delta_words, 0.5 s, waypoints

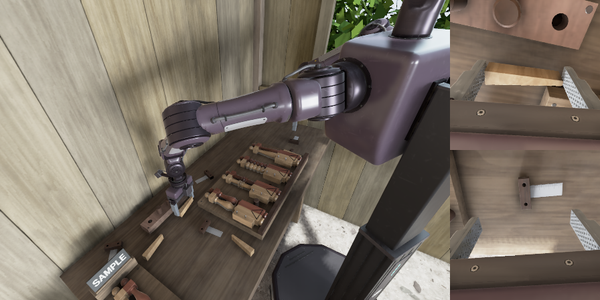R 360 615 1061, -1 100 0, 48 1 88, 110. L -212 706 605, 0 100 1, 45 0 89, 92. Base. Camera 1546, -4 59 81, 100 6 0

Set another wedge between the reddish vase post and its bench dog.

R right 1 near 1 L right 86 up 67 cw 33 close 10 B500500500
